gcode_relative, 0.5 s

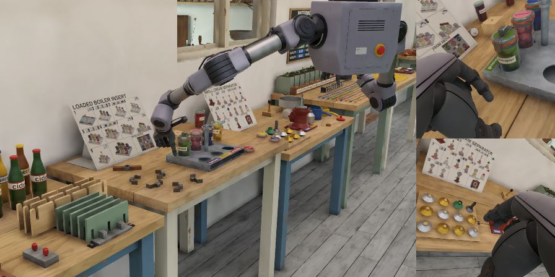R 496 -329 317, 6 0 -100, 100 0 6, 96, tips 15 -12 123, 26 105 124, 5 106 125, -16 106 122, -40 102 103. L 340 586 102, 2 -31 -95, -99 11 -5, 18, tips 15 -23 124, 22 -69 125, 5 -43 74, -11 -40 66, -27 -37 60. Base. Camera -1447 1308 709, 86 -42 -28, -44 -90 2

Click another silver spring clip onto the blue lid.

T2 G91 G1 X-73.3 Y-21.2 Z-42.3 A-11.3 B8.1 C12.5 S17.6
